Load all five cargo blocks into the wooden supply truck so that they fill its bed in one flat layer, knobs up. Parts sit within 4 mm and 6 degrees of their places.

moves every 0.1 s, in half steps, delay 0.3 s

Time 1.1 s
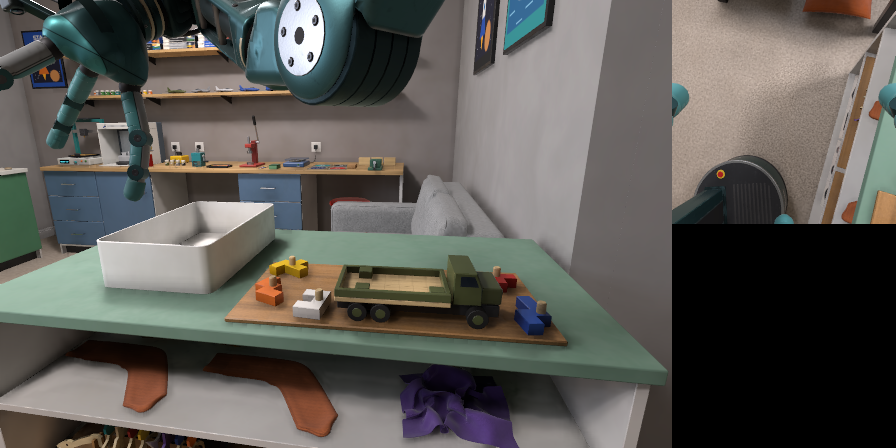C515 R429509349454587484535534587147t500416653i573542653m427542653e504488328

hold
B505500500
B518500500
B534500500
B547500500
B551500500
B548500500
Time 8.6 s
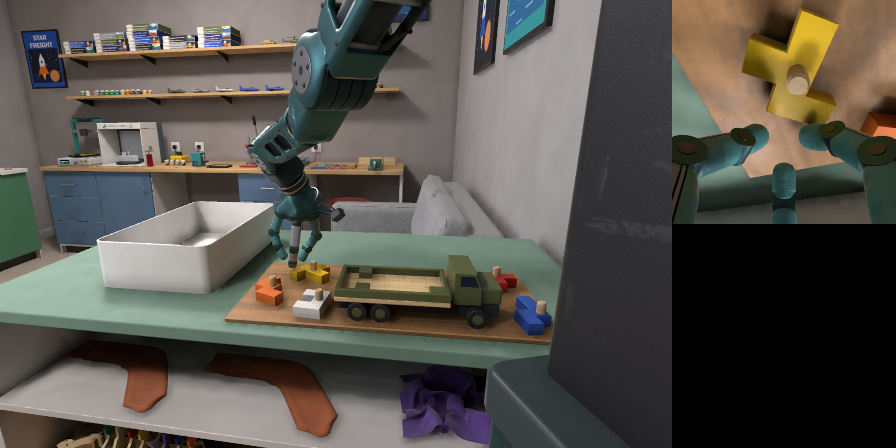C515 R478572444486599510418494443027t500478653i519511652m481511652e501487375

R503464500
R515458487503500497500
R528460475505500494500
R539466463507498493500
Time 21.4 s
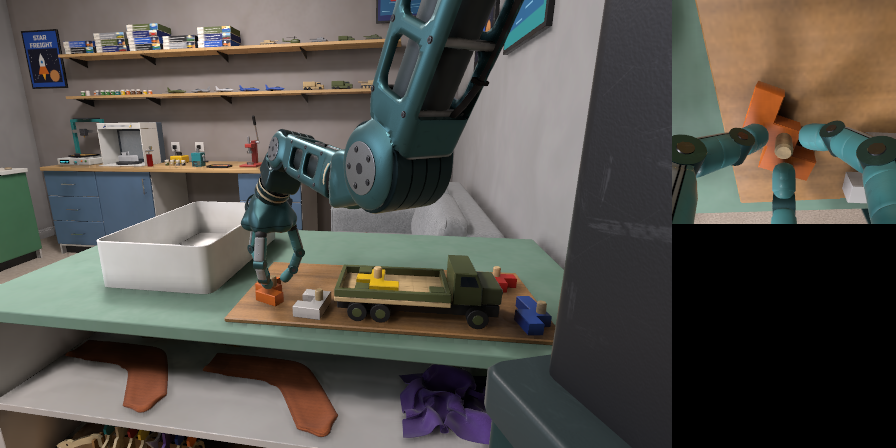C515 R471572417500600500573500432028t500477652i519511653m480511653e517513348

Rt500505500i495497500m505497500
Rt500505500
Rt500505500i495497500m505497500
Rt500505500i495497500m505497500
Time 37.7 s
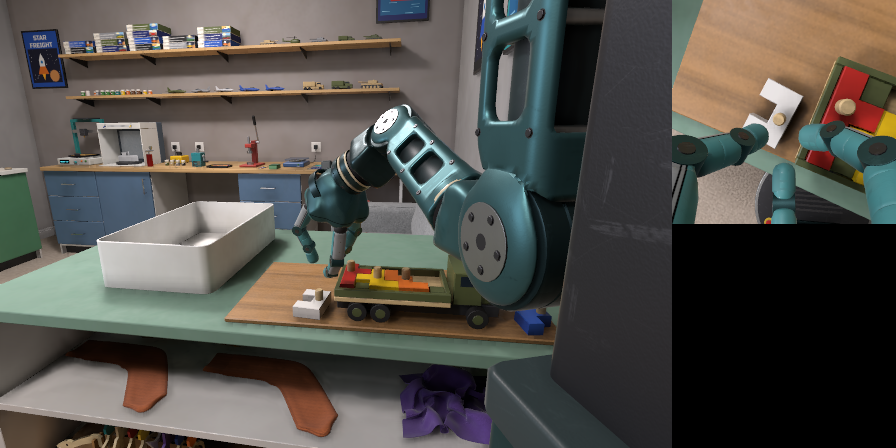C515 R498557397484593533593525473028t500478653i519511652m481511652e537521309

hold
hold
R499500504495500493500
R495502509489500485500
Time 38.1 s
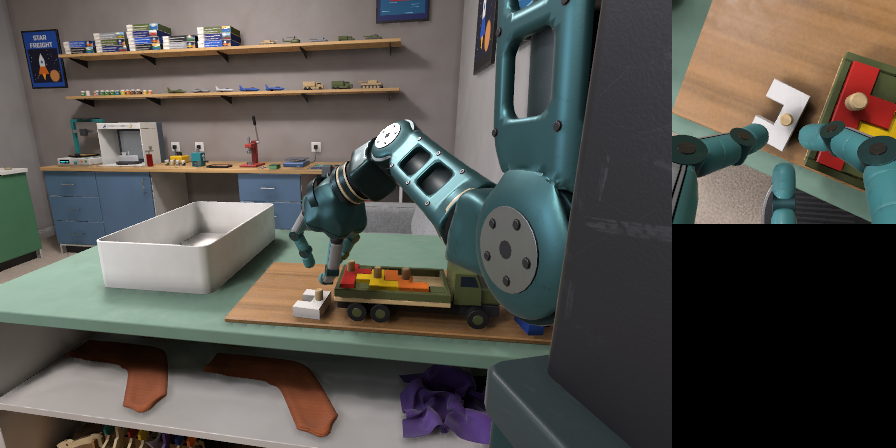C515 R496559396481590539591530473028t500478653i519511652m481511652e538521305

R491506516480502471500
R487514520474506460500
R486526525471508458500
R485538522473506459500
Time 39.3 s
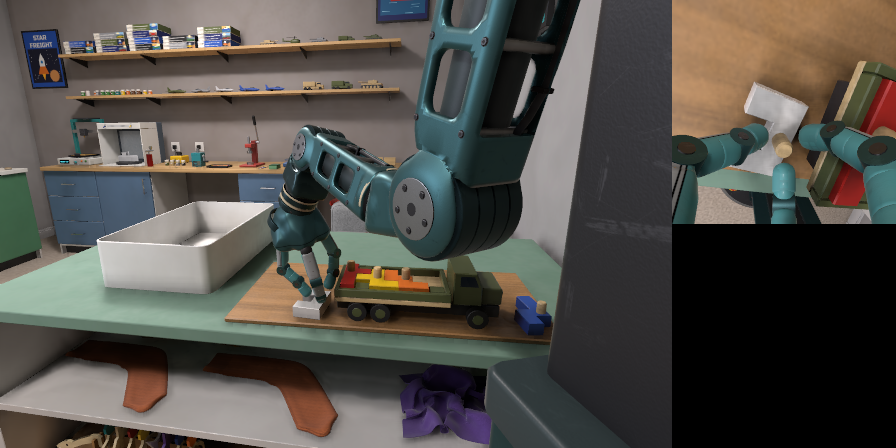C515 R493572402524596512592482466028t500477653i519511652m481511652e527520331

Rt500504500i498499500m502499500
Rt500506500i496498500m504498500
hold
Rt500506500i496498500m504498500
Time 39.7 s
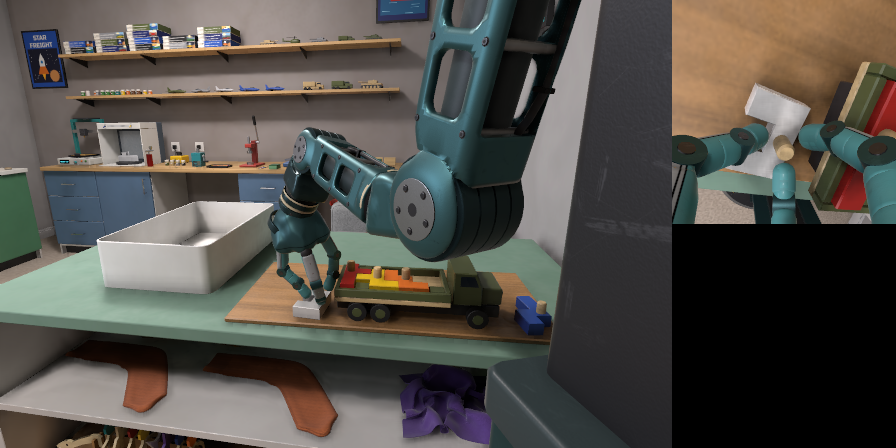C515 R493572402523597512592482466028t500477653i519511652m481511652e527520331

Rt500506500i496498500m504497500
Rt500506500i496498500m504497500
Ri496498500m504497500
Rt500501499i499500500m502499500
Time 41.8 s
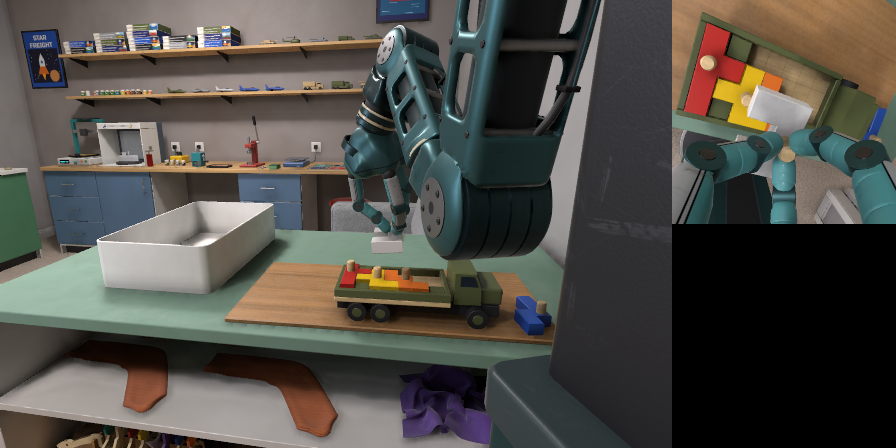C515 R528542397526596513593479471008t500490652i512507652m488507652e534520331

R503544506499500507500
R500524503
R500510500501500501500
hold
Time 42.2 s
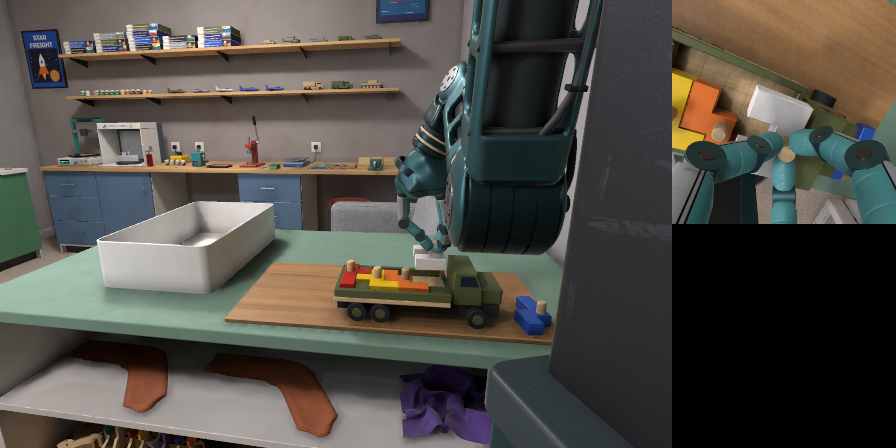C515 R543553402518598510596485475008t500490652i512507652m488507652e538520332

hold
hold
R500504500
R500506500500502500500
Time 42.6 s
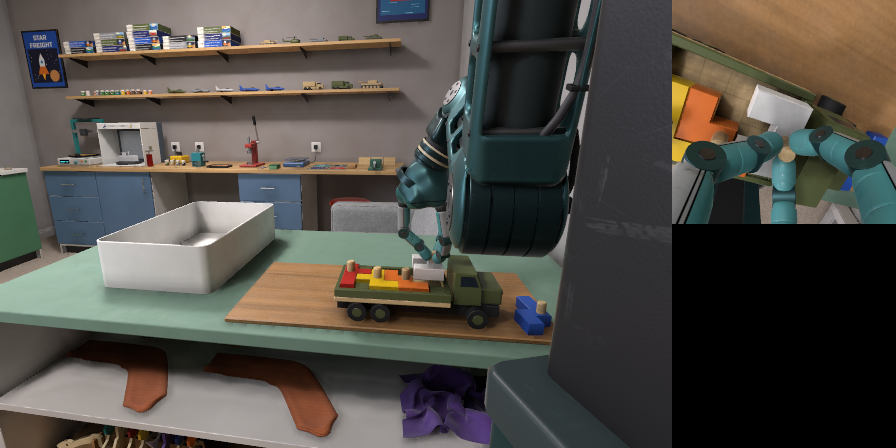C515 R543556403516598511596487475008t500490652i512507652m488507652e538520331

R500508500
R501508501
R501510501
R500510500
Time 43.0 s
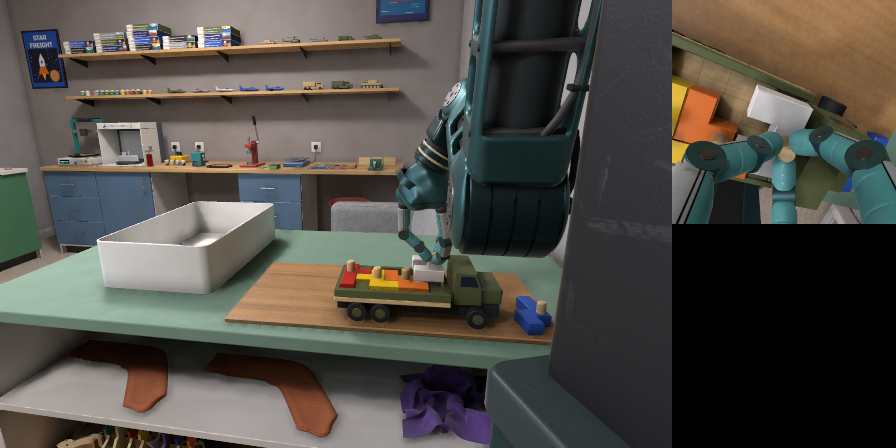C515 R543557403516598510596487474008t500490652i512507652m488507652e538520331

R499508499
R500508500
R500510500
R501510499
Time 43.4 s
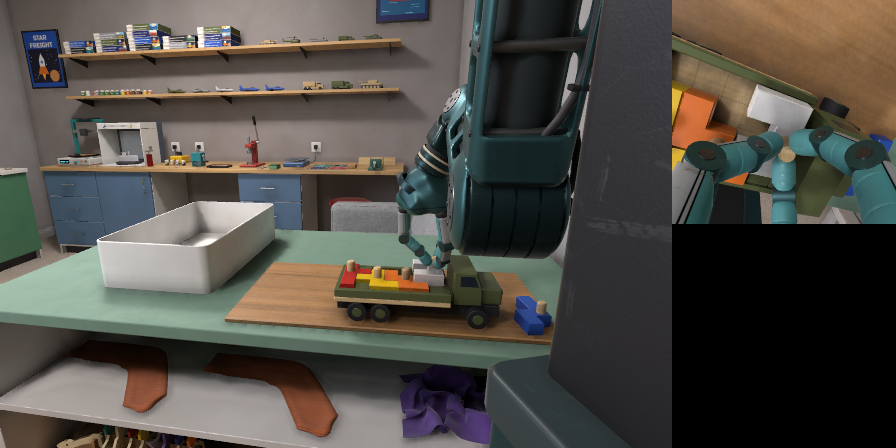C515 R543559403516598510596487474008t500490652i512507652m488507652e538520331

R501508499
R501508499
hold
R500502500
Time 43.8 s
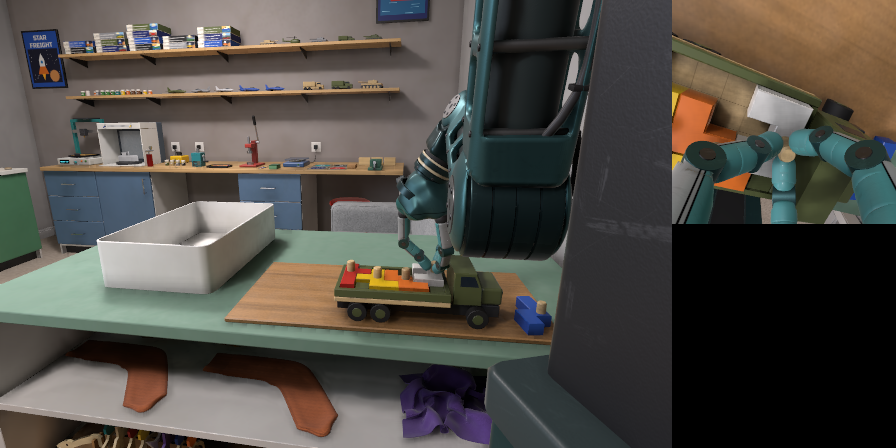C515 R543561403516598510596487474008t500490652i512507652m488507652e538520330

hold
hold
Rt500507496i490495494m511494494
Rt500500499i499500500m501500500
Rt500499500i501500500m499500500
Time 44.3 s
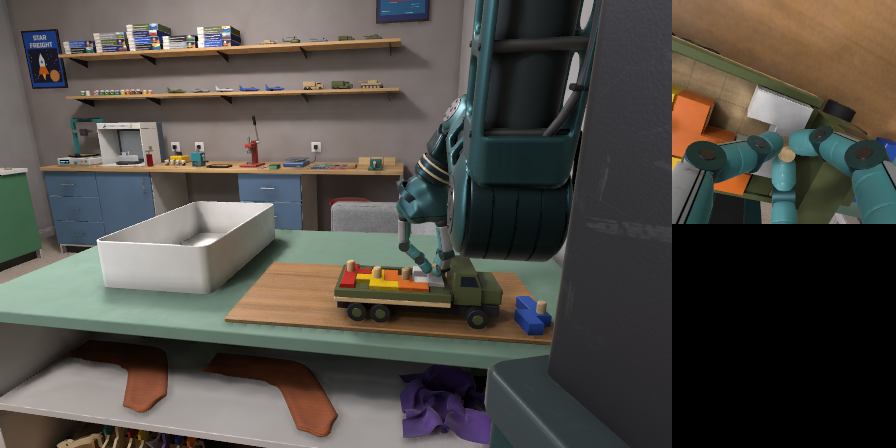C515 R543562403516598510596487474008t500489652i512507652m488507652e538520330

Rt500499500i501501500m499501500
Rt500498500i502501500m498501500
Rt500498500i502501500
Rt500496500i503502500m497502500
Ri501501500
Rt500496500m499501500
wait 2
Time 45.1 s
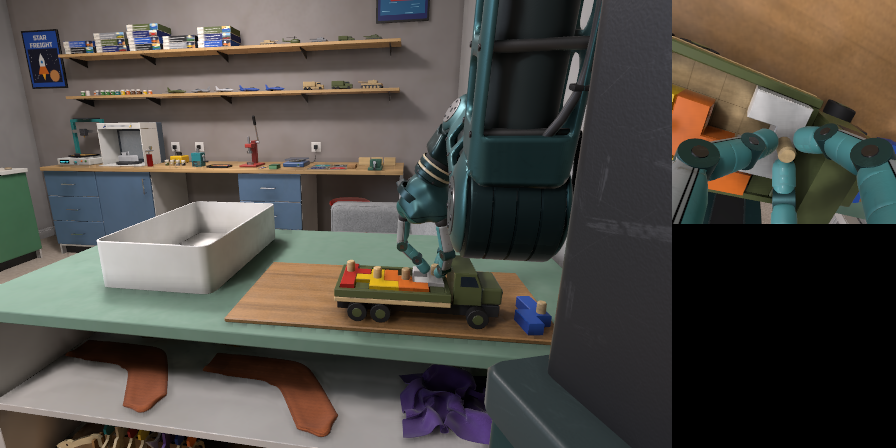C515 R543562403516598510596487474017t500485652i516509652m485509652e538520330

hold
R500482500
R504462498500506500500
R518450492506524503500
R537448480512546505500t500497500i503502500m498501500
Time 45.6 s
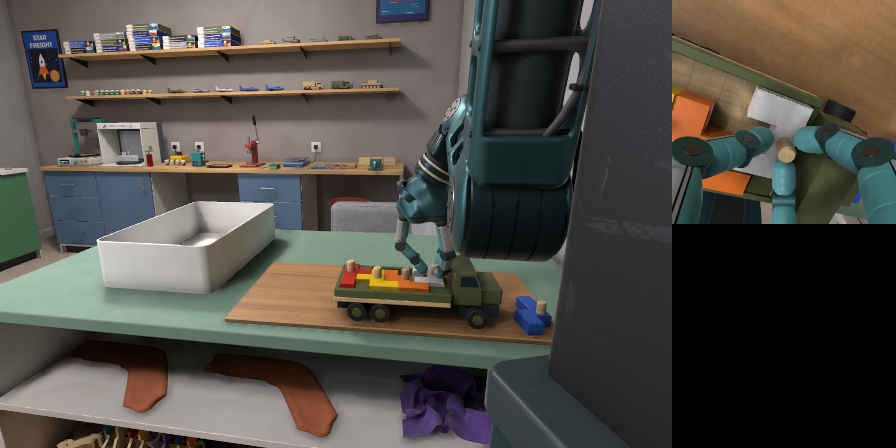C515 R543562403516598510596487474020t500482652i516509652m484509653e538520330

R556460468517568508500t500496500m497502500
R573476461520584510500
R584496455523592513500
R590510452526596516500
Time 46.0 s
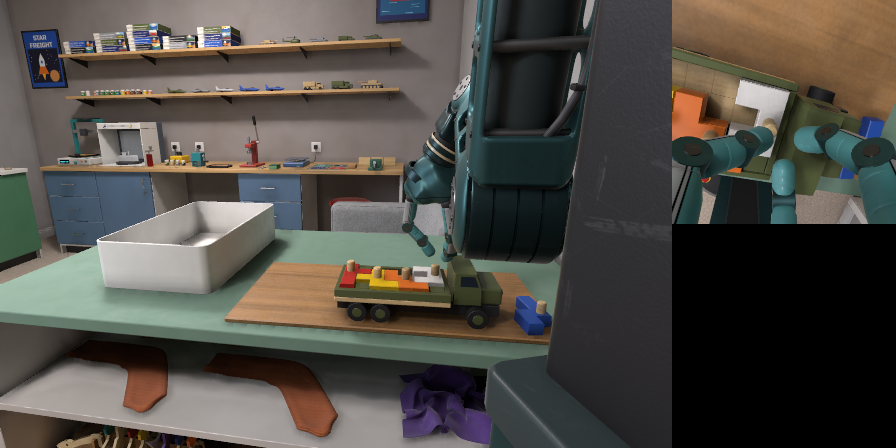C515 R547553401516598512590490458020t500481652i516509652m484509653e538520328

R590524452526594516500
R583530456525586514500
R568530464519570512500
R548524474513550509500
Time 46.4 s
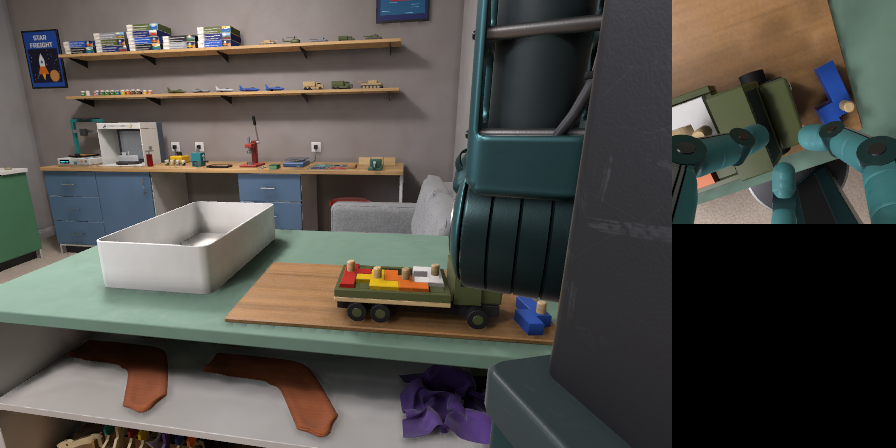C515 R564551392515597518546509412027t500478652i519511652m481511653e533521313

R530518484509532505500
R518510492504518501500
R508504497
R501502499500502500500
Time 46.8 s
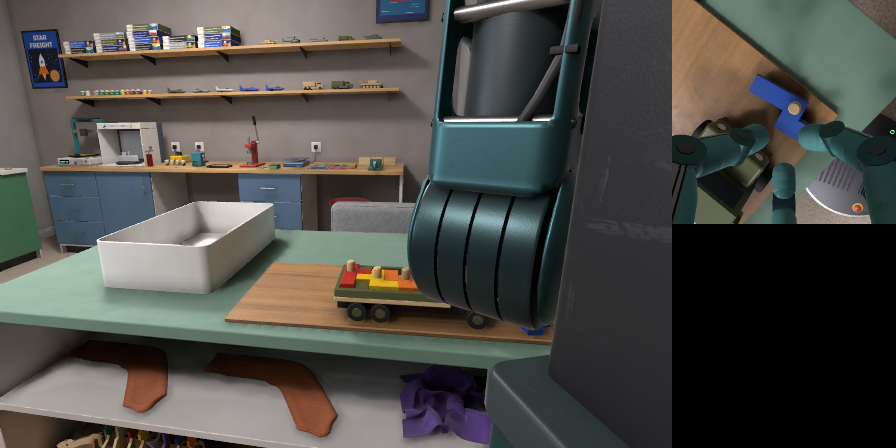C515 R578556385515596524495525403027t500478652i519511652m481511653e526520305

hold
hold
R503508506493500505500
R508518512482500511500
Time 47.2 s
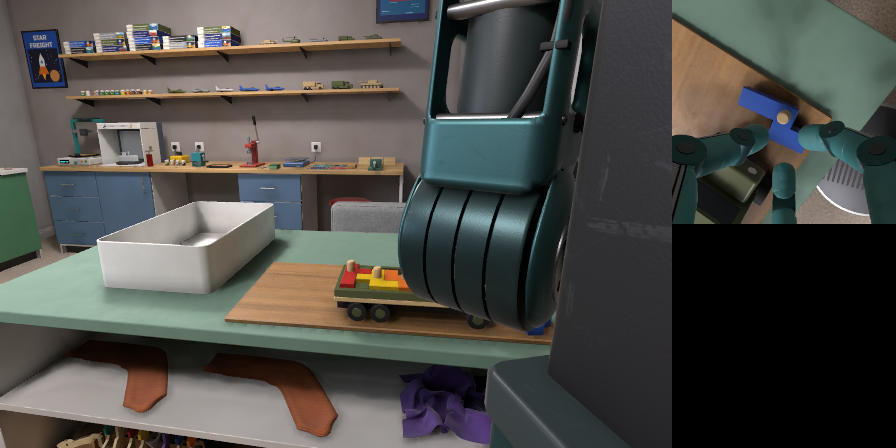C515 R580557383516596525486527405027t500478652i519511652m481511653e525520305

R512532519473498518500
R514544523470498521500
R509548519474500517500
R506546511482500511500
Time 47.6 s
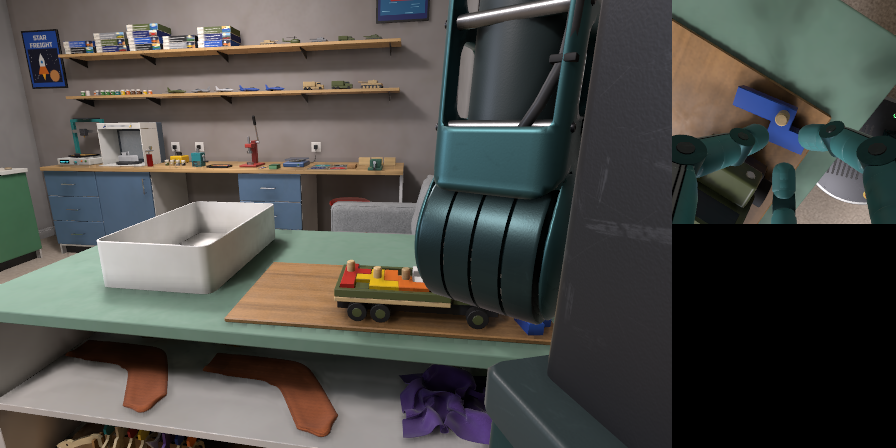C515 R581559384513597519486521403027t500478652i519511652m481511653e528521308

R502536504
R500522500499500501500
R499510499
hold
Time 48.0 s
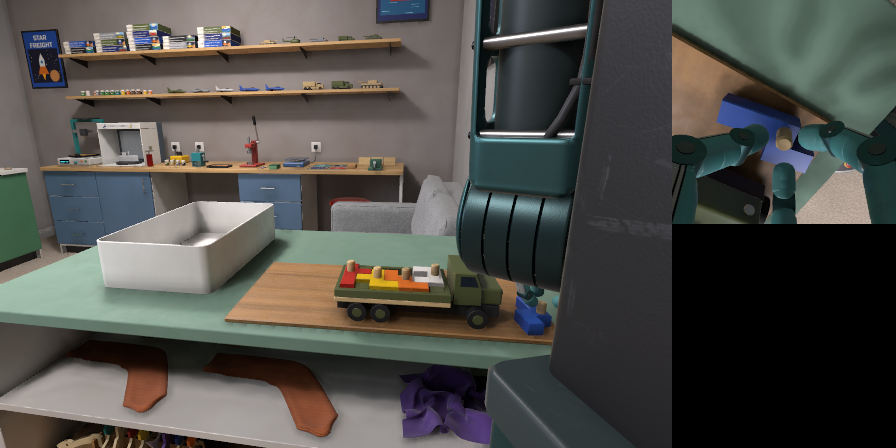C515 R583569388501600501485501401027t500478652i519511652m481511653e538521319

hold
hold
R500500500t500502500i498499500m503499500
Rt500505500i496498500m504497500
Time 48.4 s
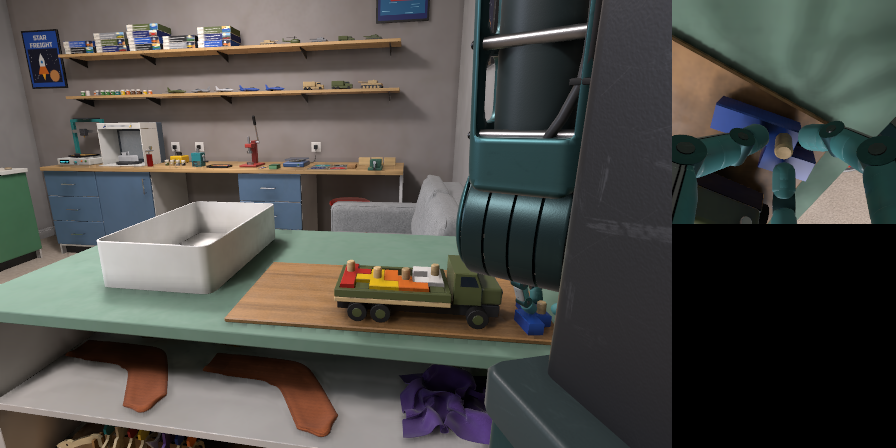C515 R583572388500600500485500401027t500478652i519511652m481511653e538521320

hold
Rt500505500i496498500m505497500
Rt500505500i496498500m505497500
Ri496498500m505497500
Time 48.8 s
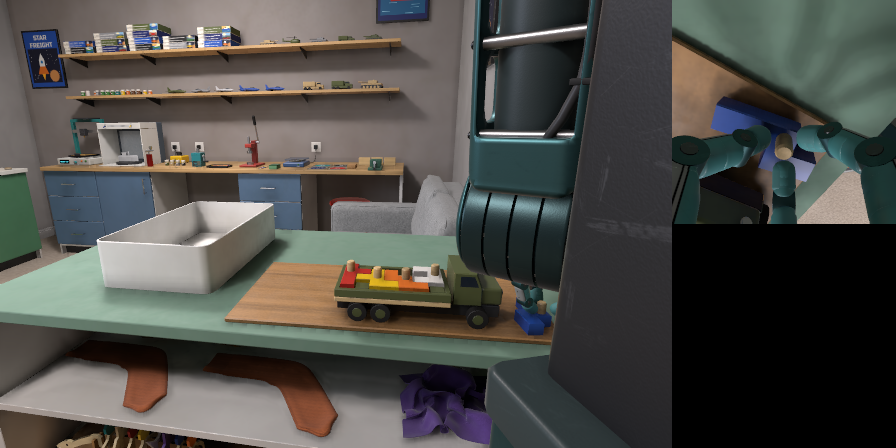C515 R583572388500600500485500401021t500481652i517510652m483510653e538521320

Rt500505500i496498500m505497500
Rt500499500i496498500m501499500
Rt500505497i493496496m508496495
Rt500511494i486492491m515491490
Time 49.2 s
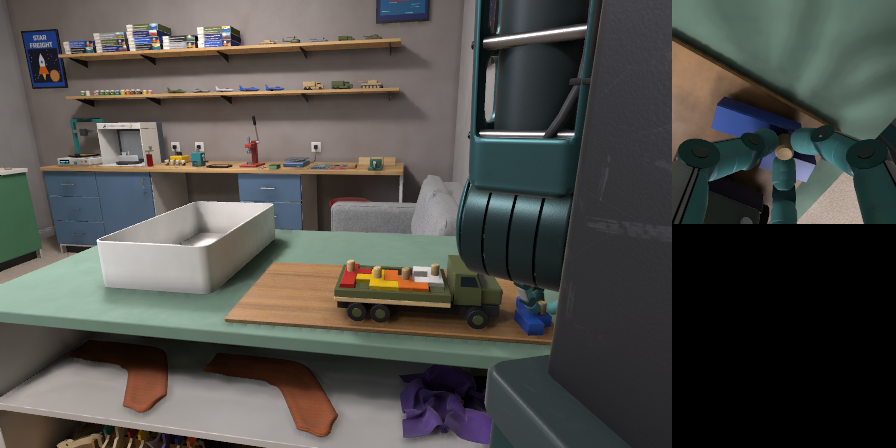C515 R583572388500600500485500401011t500486653i513507653m488507653e538521320

Rt500515493i483490489m518490488
Rt500511495i487493492m514492492
hold
hold
R500454506499486501500m514492491
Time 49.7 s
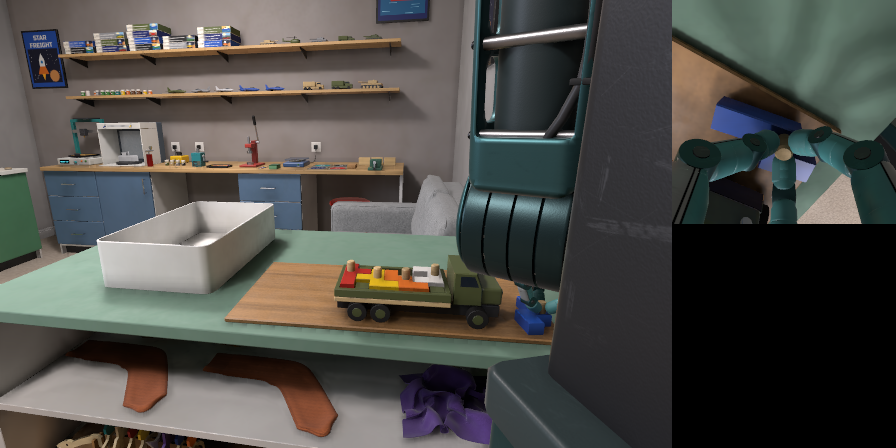C515 R583572388500600500485500401008t500487652i511506652m489506652e538521320

R494410513497470503500
R465386527497452503500t500511494i486492491m515491490
R428390537497436503500t500512493i484491490m517490489
R393414549499422501500t500514493i483490489m518489488
R371444553499414501500t500515492i482489488m519488487
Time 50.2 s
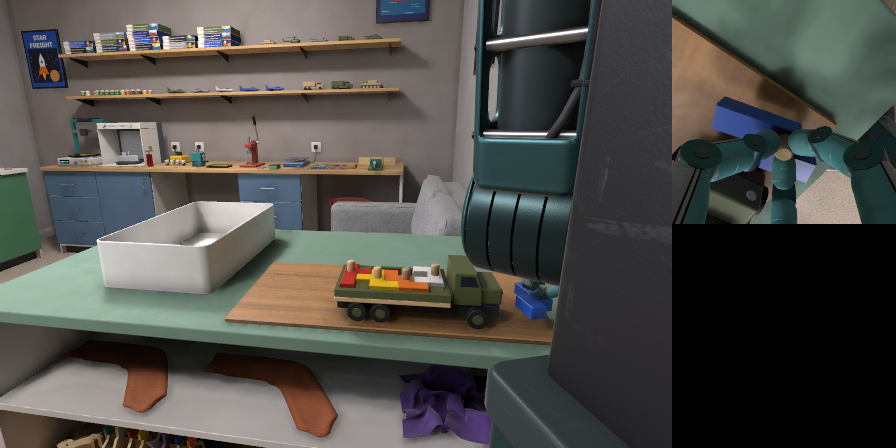C515 R582563389499600499495499400008t500487652i511507652m489506652e541521322

R358466558499410501500
R360482559501410501500
R372512554502416504500
R395540545503428506500
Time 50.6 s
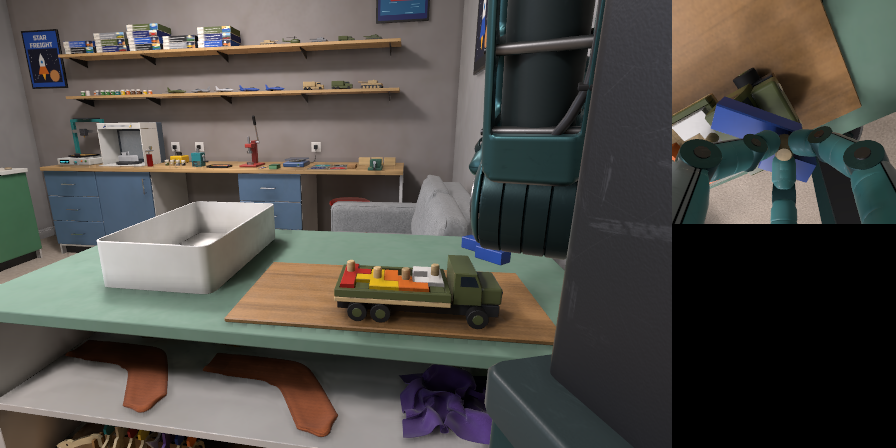C515 R566546397500600498539498408008t500488652i511506652m490506652e544519332

R435554527502448504500
R474556508502464504500
R494542500501478501500
R499524499501490501500
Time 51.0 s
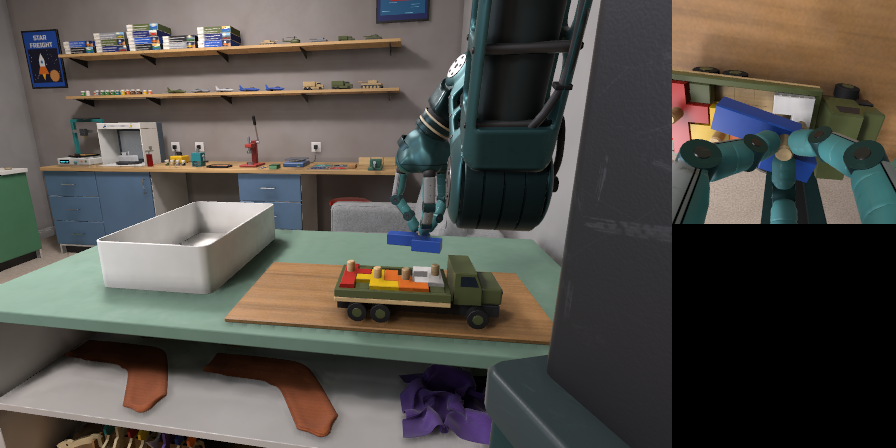C515 R536547409501600499588499452008t500488652i511506652m490506652e540517343

R500508500501496501500
R500502500
hold
hold
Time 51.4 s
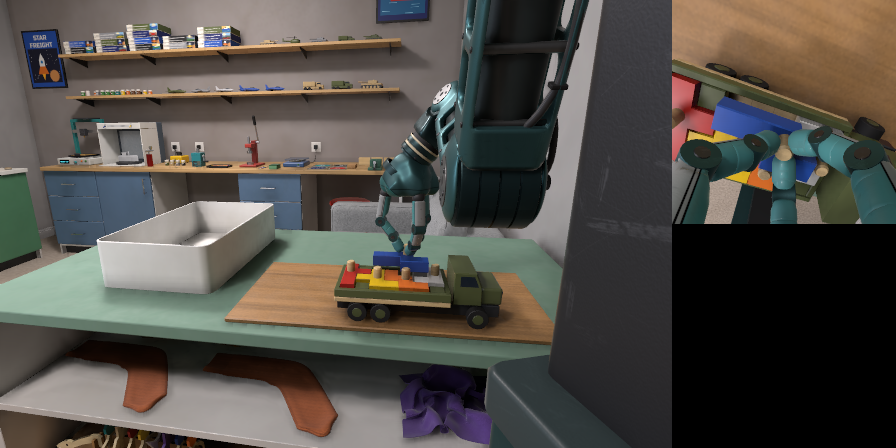C515 R533556411500600499595500469008t500488652i511506652m490506652e540517343

hold
R499504499
R499508499
R499508499
R500508500
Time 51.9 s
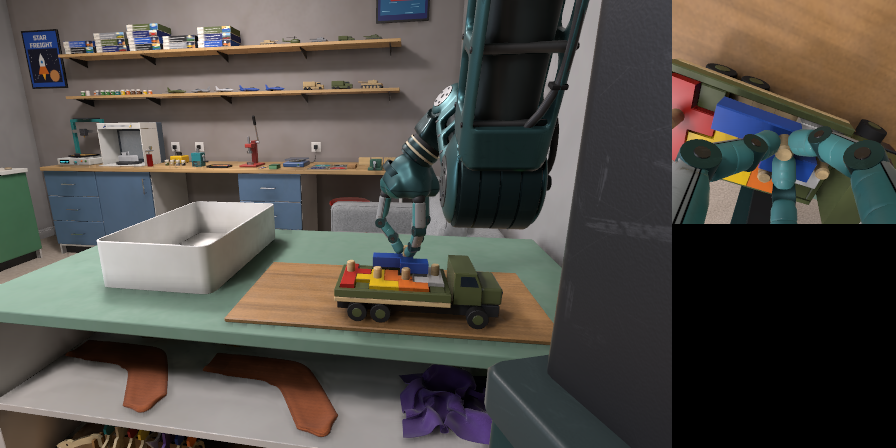C515 R533556411499600500595500470008t500488652i511506652m490506652e540517343

R500510500
R500510500
R500508500
R500508500
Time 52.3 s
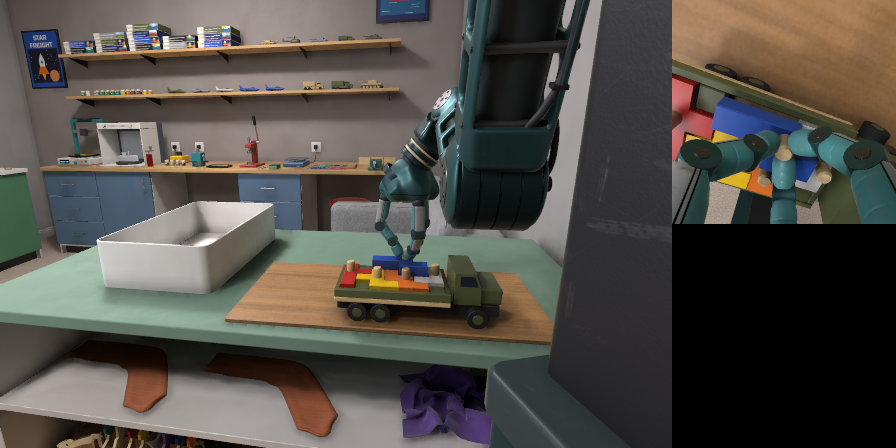C515 R533558410499600500595500470008t500488652i511506652m490506652e539517342

R500510500
R500510500
R500508500
R500508500
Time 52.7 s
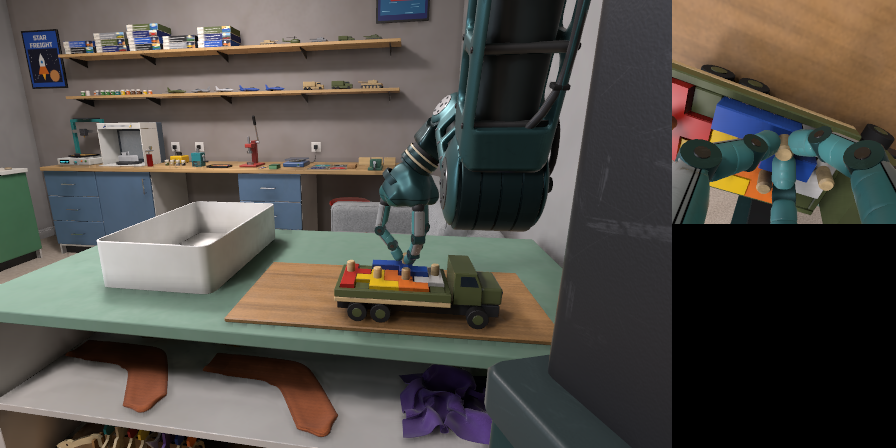C515 R533560410499600499595500470008t500488652i511506652m490506652e539517342

hold
hold
hold
Rt500507496i490494494m510494494
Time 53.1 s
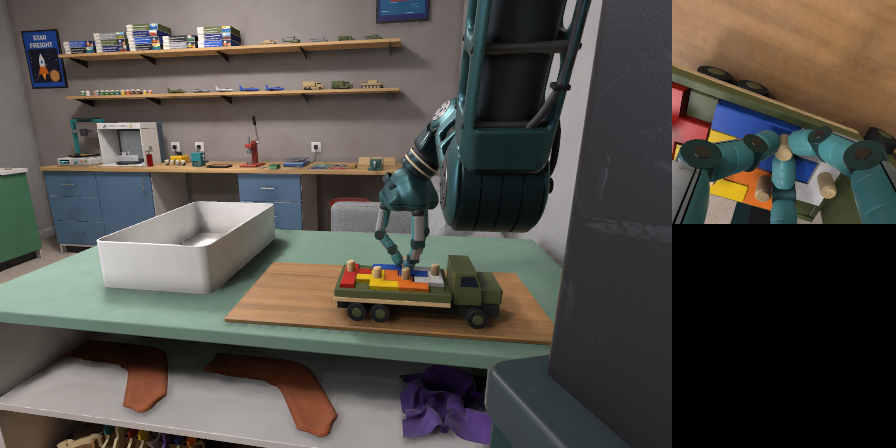C515 R533561410499600500595500470008t500488652i511506652m490506652e539517341

Rt500499500i499500500m501500500
Ri501500500m499500500
Rt500499500i501501500m499501500
Rt500498500i502501500m498501500
Rt500498500i502501500
Rt500494500i505503500m494503500
Rt500495500i504502500
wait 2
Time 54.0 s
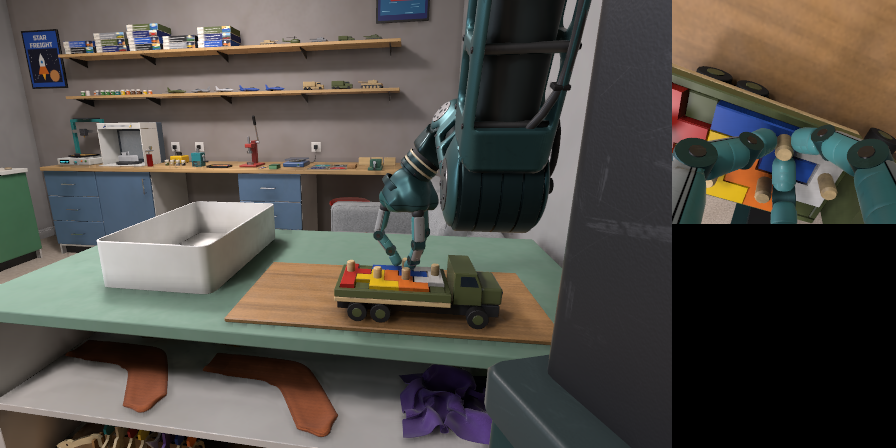C515 R533562410499600500595500470013t500485652i513508652m487507653e539517341

hold
hold
R500482500
R500462497503498500500
R503440481523488499500
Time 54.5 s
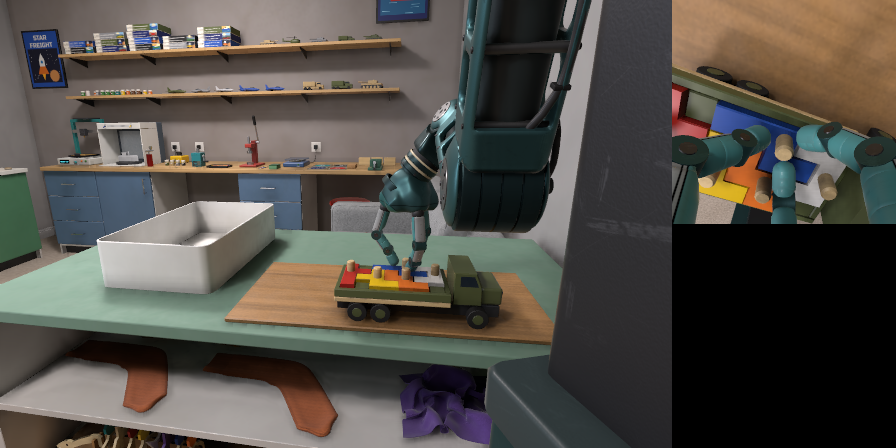C515 R533562410499600500595500470024t500480652i517510652m482510653e539517341

R508430461547478496500t500497500i503502500m497501500
R512424446563470493500t500491500i508505500m493504500
R513424441570466488500t500486500i512507500m488507500
R510434447563470484500t500485500i513508500m487507500
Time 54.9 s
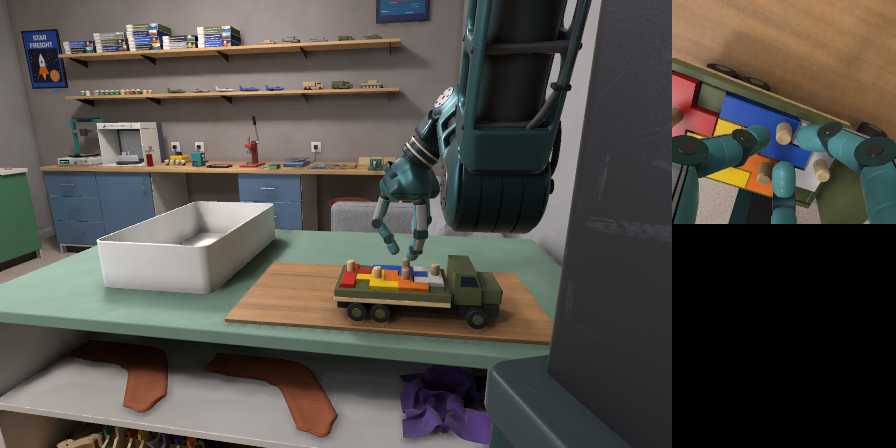C515 R533555410500600506596502473024t500479652i517510652m482510653e539518339

R508450461550478486500
R505470477533486490500
R502484489518492495500
R501494496
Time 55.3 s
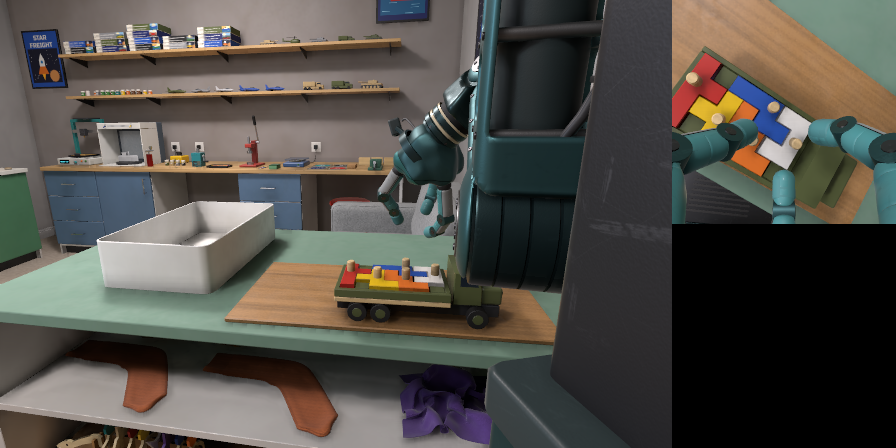C515 R535540401500589546600503494044t500469652i526515652m474515653e535521315

R501498499501500499500
hold
hold
hold
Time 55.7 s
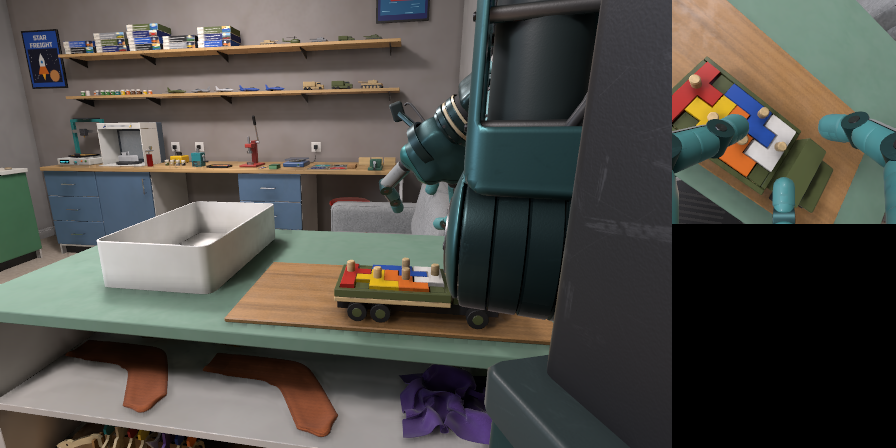C515 R536534397500577564600497503059t500461652i533519652m467519653e531521306

hold
hold
hold
hold
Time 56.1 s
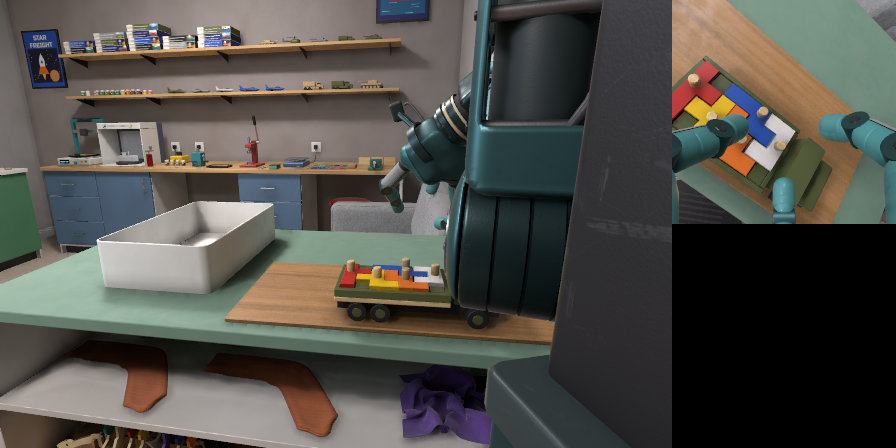C515 R536534396501577564600497503060t500461652i533519652m467519653e531521306

hold
hold
hold
hold
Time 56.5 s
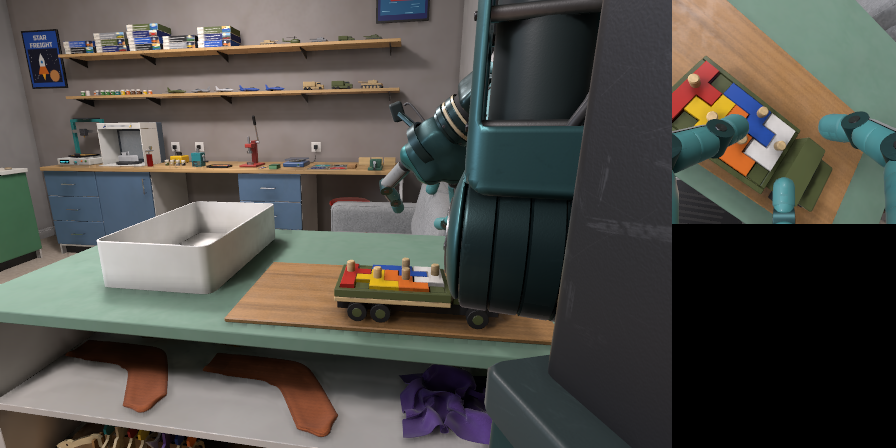C515 R536534396501577564600497503060t500461652i533519652m467519653e531521306

hold
hold
hold
hold
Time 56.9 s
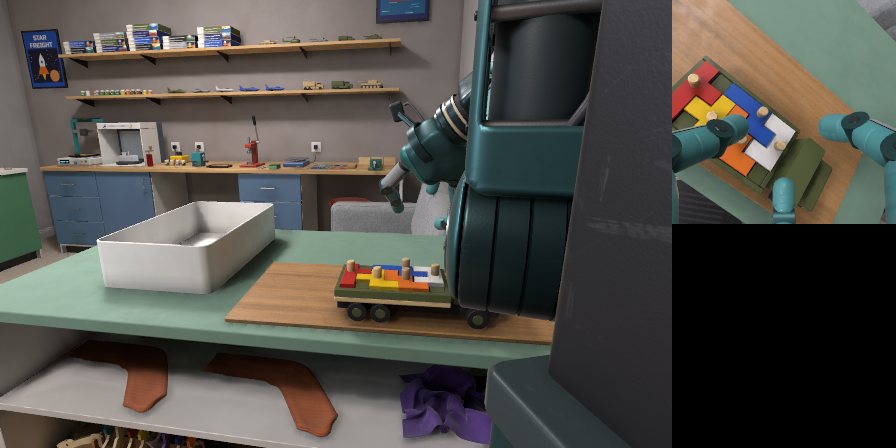C515 R536534396501577564600497503060t500461652i533519652m467519653e531521306

done
